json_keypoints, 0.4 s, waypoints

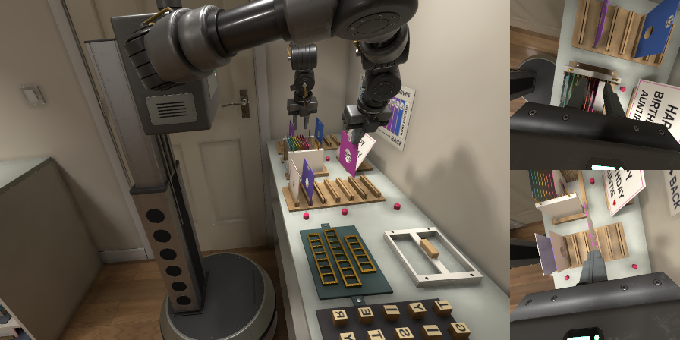R 542 -122 219, -1 47 -88, 100 3 0, 0. L 442 197 166, 0 33 -94, 100 0 0, 32. Base. Camera 235 -813 515, 0 88 -47, 100 -4 -8
{"right": {"points": [543.5, -178.2, 324.3, 531.9, -121.8, 218.5, 551.8, -121.3, 218.5]}, "left": {"points": [442.5, 157.4, 279.3, 468.3, 196.9, 165.9, 416.3, 196.9, 166.0]}, "base": [0.0, 0.0, 0.000]}

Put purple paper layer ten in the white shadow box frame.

{"right": {"points": [527.9, -131.8, 392.4, 515.9, -77.4, 285.7, 535.9, -76.9, 285.6]}, "left": {"points": [429.7, 253.7, 275.1, 455.7, 301.3, 164.9, 403.6, 301.3, 164.9]}}
